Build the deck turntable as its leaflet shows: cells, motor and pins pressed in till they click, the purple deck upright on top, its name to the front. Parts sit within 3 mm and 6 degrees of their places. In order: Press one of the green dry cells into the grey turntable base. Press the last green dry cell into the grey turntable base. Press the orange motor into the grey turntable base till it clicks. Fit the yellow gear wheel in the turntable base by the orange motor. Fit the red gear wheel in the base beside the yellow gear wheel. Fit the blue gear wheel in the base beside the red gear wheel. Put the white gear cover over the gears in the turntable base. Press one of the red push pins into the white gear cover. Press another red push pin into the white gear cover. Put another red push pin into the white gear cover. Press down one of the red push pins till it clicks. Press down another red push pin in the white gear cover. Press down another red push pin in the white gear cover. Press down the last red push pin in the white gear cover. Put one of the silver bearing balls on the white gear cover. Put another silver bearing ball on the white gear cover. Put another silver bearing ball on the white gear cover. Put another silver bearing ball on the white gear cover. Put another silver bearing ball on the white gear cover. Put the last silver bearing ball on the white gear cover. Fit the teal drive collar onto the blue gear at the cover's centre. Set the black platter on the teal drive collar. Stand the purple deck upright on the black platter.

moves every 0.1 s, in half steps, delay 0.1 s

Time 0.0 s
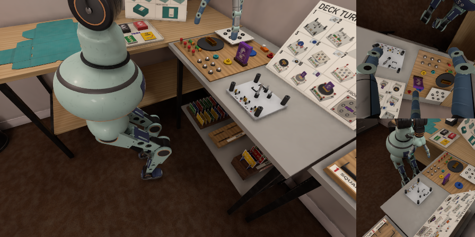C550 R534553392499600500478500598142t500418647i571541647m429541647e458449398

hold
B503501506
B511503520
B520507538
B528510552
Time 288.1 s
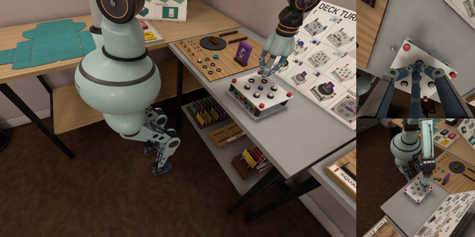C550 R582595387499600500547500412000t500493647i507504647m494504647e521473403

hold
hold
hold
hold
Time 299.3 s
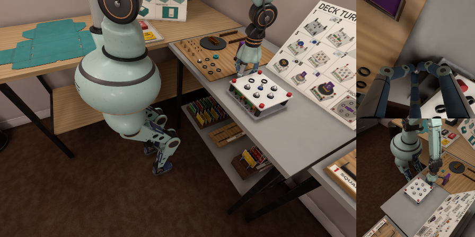C550 R570614406501600495544495410011t500489644i513505645m487505645e525477413

hold
R500494500
R500490500
hold
hold
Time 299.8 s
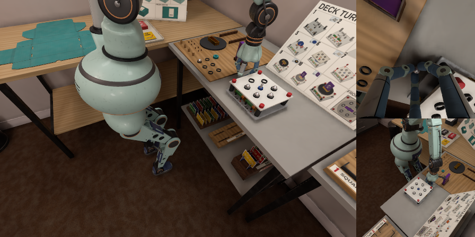C550 R570613406501600495544495410011t500489644i513505645m487505645e524476413

hold
R500484500i490498495
R500466500
R501446494
R509434486m510497495
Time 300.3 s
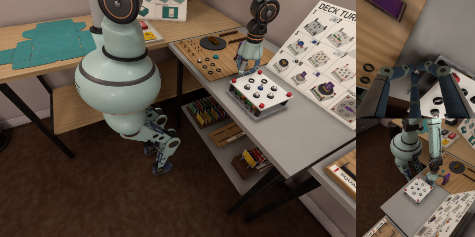C550 R570610406501600495544495410011t500489644i513505645m487505645e522474413

R527438463502500500500
R543454440503498503500
R551476430505498503500
R549496433
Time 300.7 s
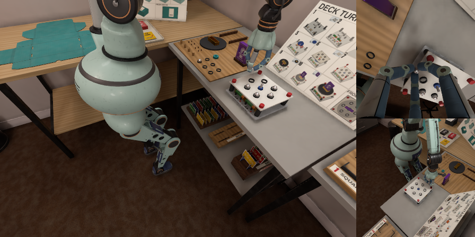C550 R576597398501600497544497410011t500489644i513505645m487505645e517470409

R537504449502498500500
R522506468
R510504484
hold
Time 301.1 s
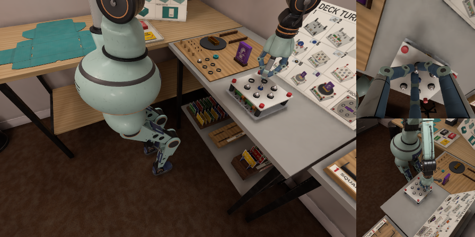C550 R584597387500600499545500411011t500489644i513505645m487505645e522474403

Rm510498495
hold
R502502500
R502508500
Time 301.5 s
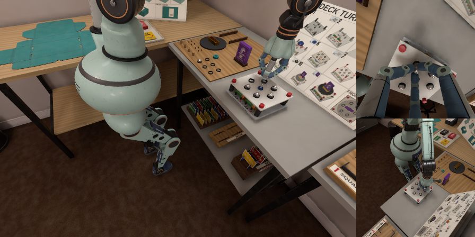C550 R584597386500600499545499411011t500489644i513505645m487505645e522475403

R502514500
R500514500
R500512500i489498495
hold
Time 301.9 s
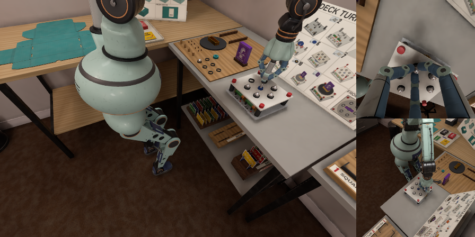C550 R584599386500600499545499411011t500489644i513505645m487505645e524476402

Rm510498496
hold
hold
R500504500t500501500i495499498m505499498
Rt500499500i500499500m501500500
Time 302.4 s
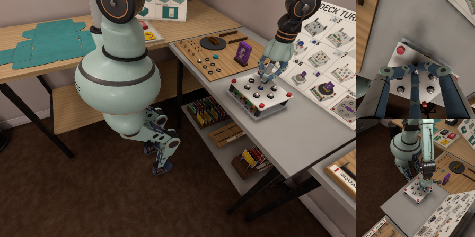C550 R584600386500600499545499411011t500489644i513506645m487505645e524476402

Rt500498500i502501500m498501500
Rt500496500i503502500m496502501
Rt500492501i505505500m493505501
Rt500492501i505506500m491507502
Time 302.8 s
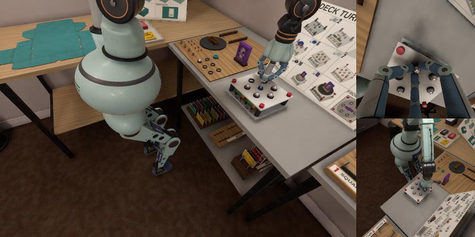C550 R584600386500600499545499411016t500485644i517507646m486505644e524476402

Rt500493502i504504501m490509503
Rm495505502
R500490500t500497501m499501501
R498474500i500501500m501500500
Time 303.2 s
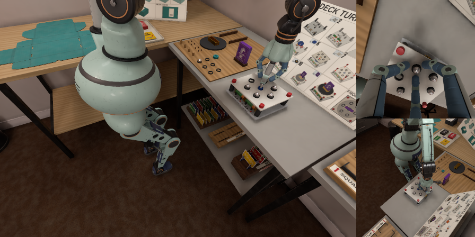C550 R584600386500600499545499411033t500477646i521512646m478513646e524476402

R488470509
R469476528
R450486548
R434496561
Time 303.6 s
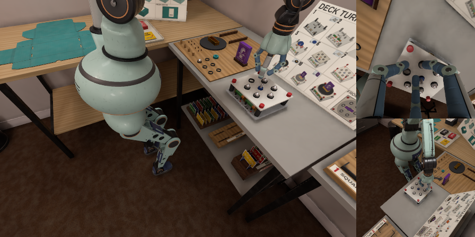C550 R580595390500600499545499411033t500476646i521512646m479513646e520472404

R427504565
R427510567
R427512567501498502500
R424514569
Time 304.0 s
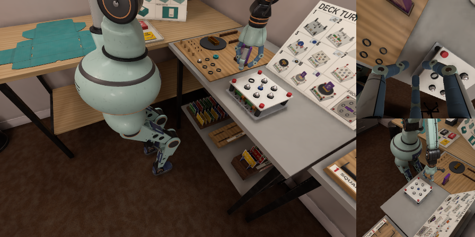C550 R564596405500600499546499411033t500476646i521512646m479513646e511465411

R425516567
R425518567
R427518567
R427518567
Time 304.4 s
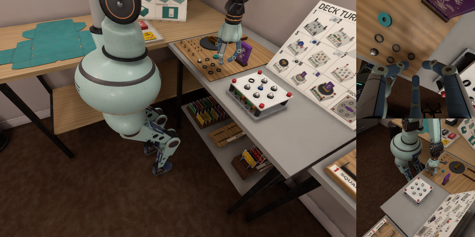C550 R547599420500600499546499411033t500476646i521512646m479513646e505461417

R427520567
R429524566502498500500
R440524556
R454522540
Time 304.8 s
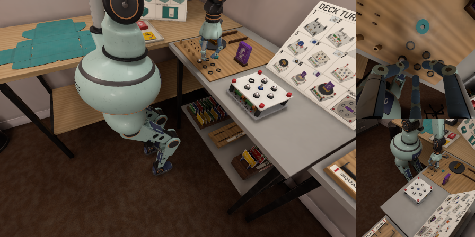C550 R532604434500600499547499412033t500476646i521512646m479513646e501460424

R472516524
R489506510
hold
hold
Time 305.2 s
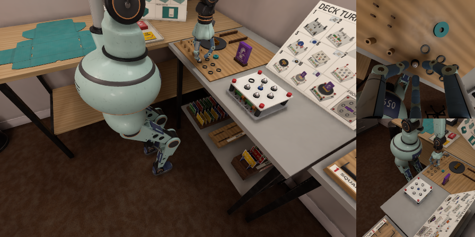C550 R527607439500600499547499412033t500476646i521512646m479513646e501461428

R500512500t500505500i497498500m504498500
R500524500
R500526500t500501500i499499500m501499500
R500520500t500504499i494496498m506496498
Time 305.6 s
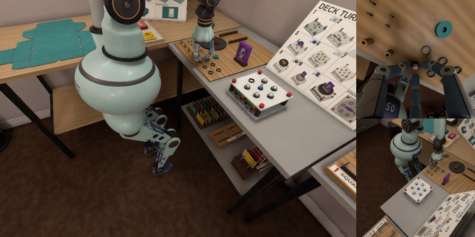C550 R527610439500600500547500412026t500480646i519511646m482511646e504463429

R498512500t500502499i498499499m502498499
Rt500505499i495497498m505497498
Rt500499501i502501501m498501501
Rt500498501
Rt500503501i499499502m501499502
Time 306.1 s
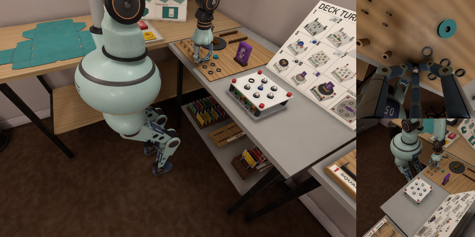C550 R526612439500600500547500412018t500483645i515509645m485508645e506465431

hold
Rt500505500i496498500m504498500
Rt500502499i498499499m503499499
Rt500504497i494497496m506497496
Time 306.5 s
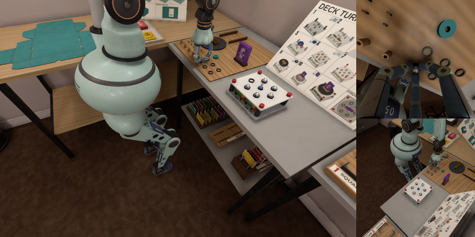C550 R526612439500600500547500412016t500485647i514508647m486508647e506465431

Rt500504497
Rt500505498i494496497m506496497
Rt500506498i493496497m506496497
Rm507496497
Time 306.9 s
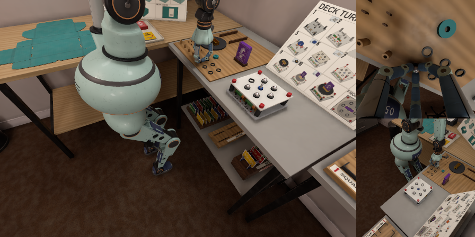C550 R526612439500600500547500412012t500486646i512507645m488507645e506465431

Rt500507497i491495496m508495496
Rm509495496
R500498500
R502484500
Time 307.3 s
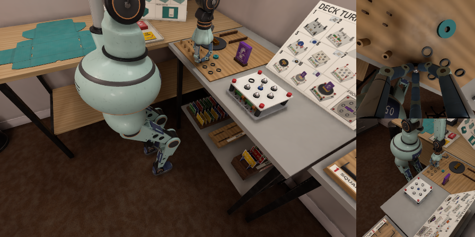C550 R526612439500600500547500412011t500487646i512507645m488507645e506465431

R505468495
R522456474
R542450450
R558456436
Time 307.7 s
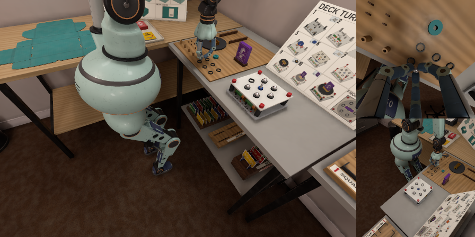C550 R530604435500600500547500412011t500487646i512507646m488507646e501461427

R564468429
R567476423
R568480421
R568484421
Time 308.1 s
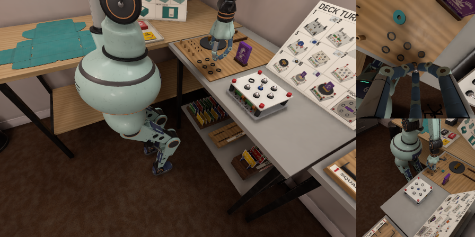C550 R544597419500600500547501412011t500487646i512507646m488507646e500459418

R570488422
R570490422
R570494422
R567496425
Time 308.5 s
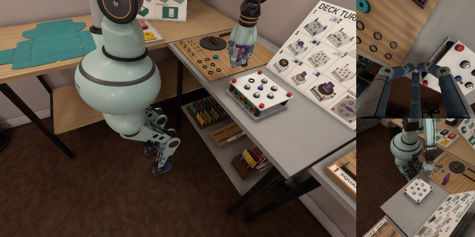C550 R559595402499600500547501412011t500487646i512507646m488507646e506462411

R559500432
R545504449
R531508466
R516506483
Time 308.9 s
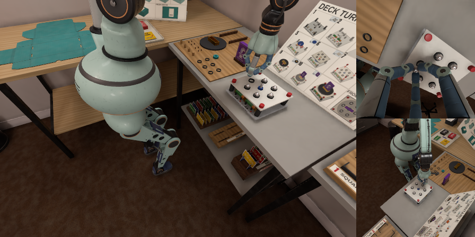C550 R570595388499600500547501412011t500487646i512507646m488507646e514467404

hold
hold
R498500501498500500500
hold
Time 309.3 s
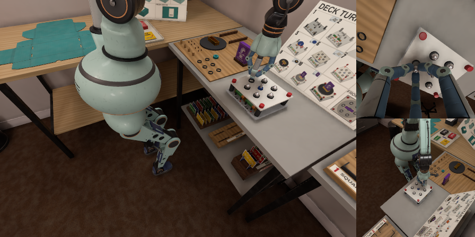C550 R572596387499600500547500412011t500487646i512507646m488507646e516468403

R500500500
hold
R500512498
R500524498
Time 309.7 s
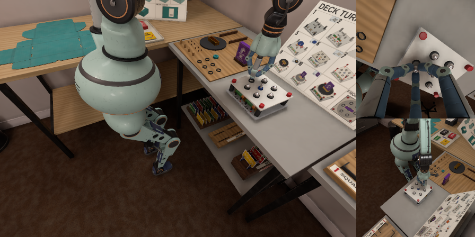C550 R572596387500600499547499412011t500487646i512507646m488507646e515468404

R500522498
R500514500
R500508500
hold
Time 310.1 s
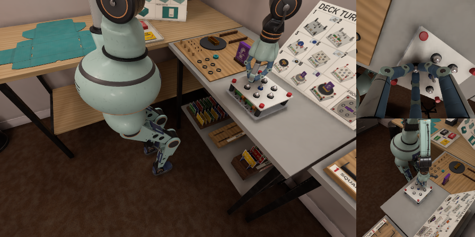C550 R572600387499600499547499412011t500487646i512507646m488507646e518471403

hold
Rt500504499i495497498m505497498
Rt500501500i499500500m501500500
Rt500498500i502501500m498501500
Rt500496499i504502500m496502500
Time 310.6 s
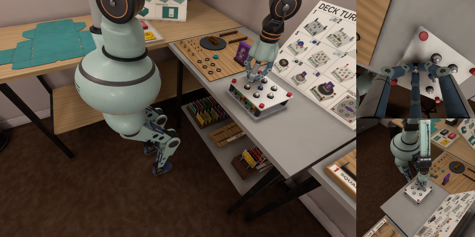C550 R572600387500600499547499412012t500486646i512507646m488507646e518471403

Rt500489500i509505500m491505500
Rt500489500i509506500m491506500
Rt500493501i506504501m494504501
hold
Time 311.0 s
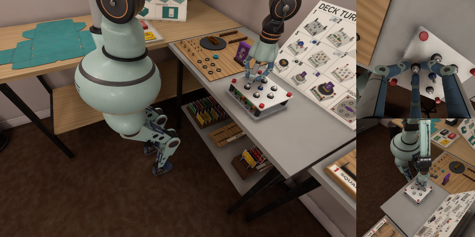C550 R572600387499600499547499412030t500476646i520511646m481511646e518471403

R500490500
R500474500
R494470515
R485476540
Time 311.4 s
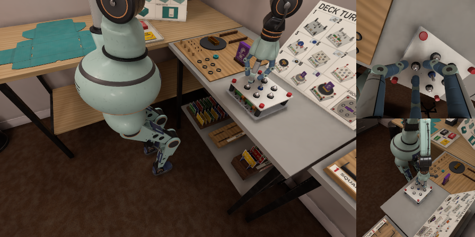C550 R572598387500600499547499412036t500474647i523513647m478513647e517469403

R475488564
R468500583
R466510593
R464514594
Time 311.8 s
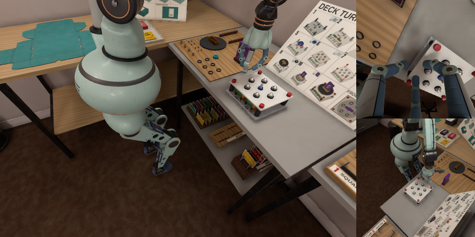C550 R567595400500600499547499412036t500474647i523513647m478513647e512465409

R464518592
R464520592
R464522592
R464522590
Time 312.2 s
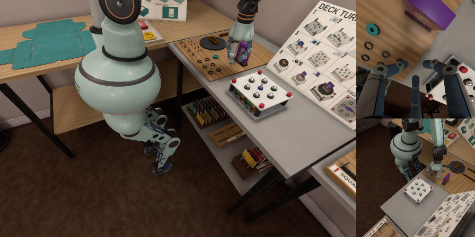C550 R559599420500600498547499412036t500474647i523513647m478513647e509464418

R464524590
R465528588
R472528576
R479524555
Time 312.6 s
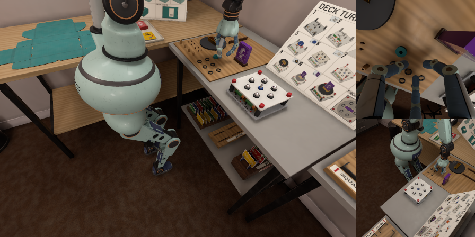C550 R551604440500600498547498412036t500474647i523513647m478513647e509466428

R488516532
hold
R500500502
R500500500
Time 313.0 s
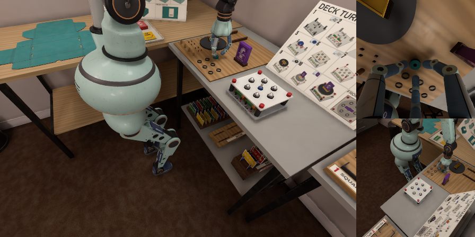C550 R548608448500600498547499412036t500474647i523513647m478513647e510469433

hold
R500506500502500500500
R500516502
R500522502
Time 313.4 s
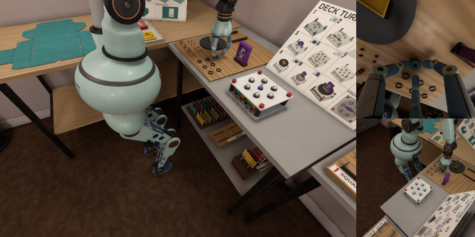C550 R548608448500600499547500412036t500474647i523513647m478513647e510469432

R500522502500500498500
R500514500
hold
Rt500501500
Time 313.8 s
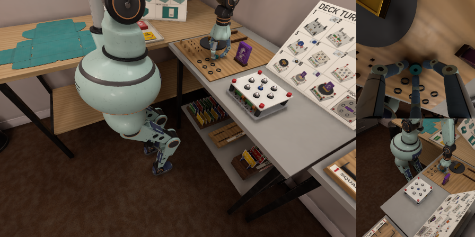C550 R548612449500600500547500412036t500474647i523513647m478513647e513471434

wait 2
Rt500505500i495497500m504498500
hold
Rt500505500i495497500m504497500
Rt500505500i495497500m504497500
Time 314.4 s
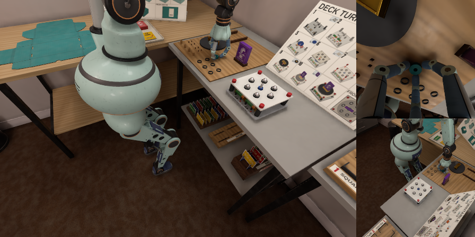C550 R548612449500600500547500412029t500478647i520511647m480512647e513471434

Rt500505500i495497500m504497500
Rt500502499i497498499m502499499
Rt500506497i492495496m508496496
Rt500510495i487492492m513493493
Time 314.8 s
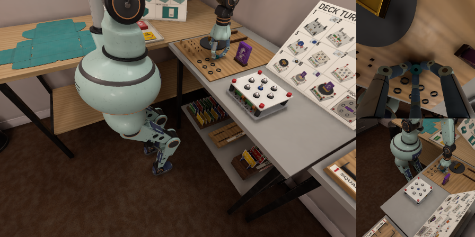C550 R548612449501600500547500412024t500481647i517510648m482510647e513471434

Rt500511495i485492492m514492493
Rm513493493
hold
hold
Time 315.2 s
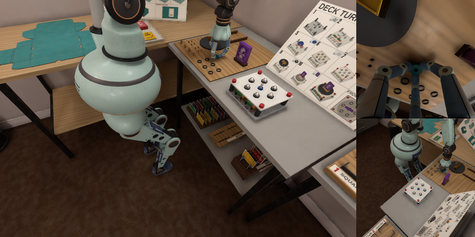C550 R548612449500600500547500412022t500482646i516510646m483509646e513471434

R501486496i487492493
R505470487
R515464462
R525464436
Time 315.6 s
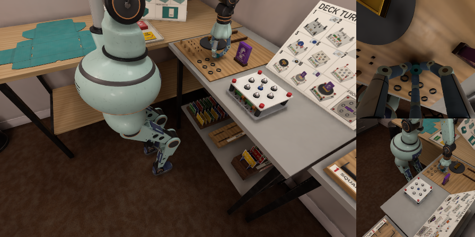C550 R549609447500600500547500412021t500482646i516509647m483509646e511469432

R533464419
R535468414
R537472412
R537476412
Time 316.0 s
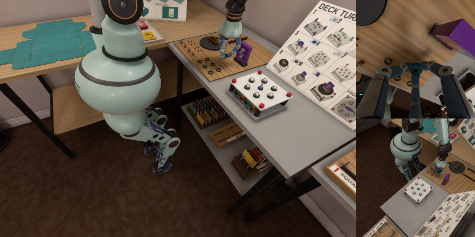C550 R555601431500600500547500412021t500482646i516509647m483509646e509465423

R536476410m513495494
R536478410
R536480410
R537482410
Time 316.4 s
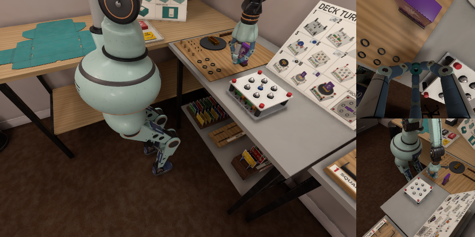C550 R562597414500600501547501412021t500482646i517509647m484509646e510464414

R538484408
R536488410498500501500
R537490410
R535496414
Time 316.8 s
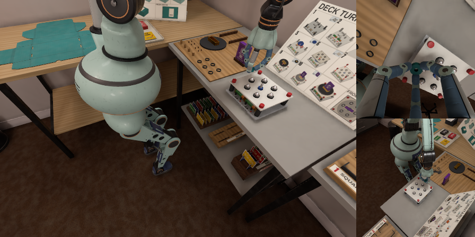C550 R571593391500600500547501412021t500482646i517509647m484510646e513466405

R526504434
R518512457
R509510479
hold
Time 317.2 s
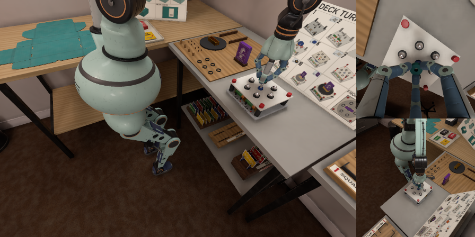C550 R577593376499600500547501412021t500482646i517509647m484510646e518471398

hold
R500500502498500500500
hold
hold
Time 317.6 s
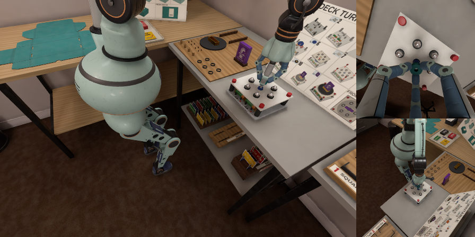C550 R577594376499600499547500412021t500482646i517509647m484510646e518471398

R500502498500500498500
R499506496503500497500
R499510498
R500516500
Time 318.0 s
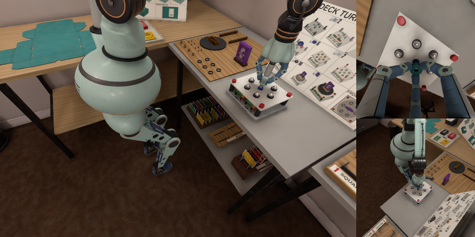C550 R577594375501600500547500412021t500482646i517509647m484510646e518471398

R500520500i485492492m512494494
R500518500
R500514500
R500510500
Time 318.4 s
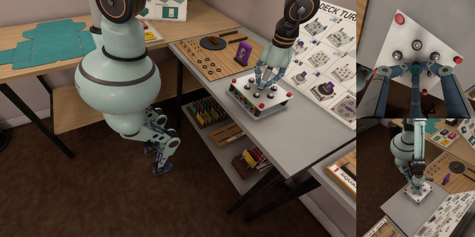C550 R577598375501600500547500412021t500482646i517509647m484509646e520473397

hold
hold
hold
Rt500505498i493496497m506497498
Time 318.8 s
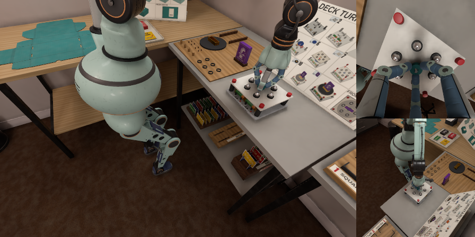C550 R577599375501600500547500412021t500482646i517509646m484509646e520473397

Rt500501500i499500500m501500500
Rt500498500i502501500m498501500
Rt500496500i503502500m497502500
Rt500494500i504502500m495503500
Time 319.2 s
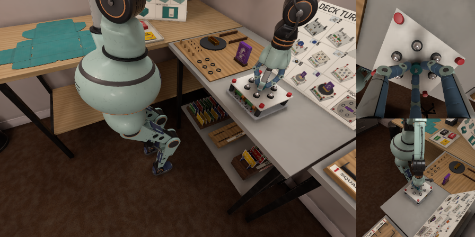C550 R577599375501600500547500412025t500480647i518511647m482510646e520473397

Rt500494500i504502500
Rt500497500i502501500m498501500
hold
R500490502
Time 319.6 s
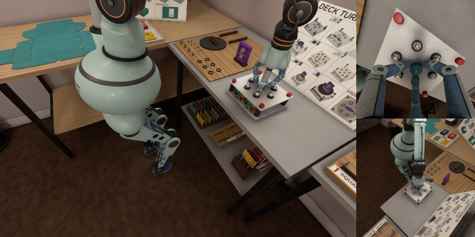C550 R577599375501600500547500412035t500474647i522512647m478513646e520473397

R499470504
R493454521
R486446552
R479454579
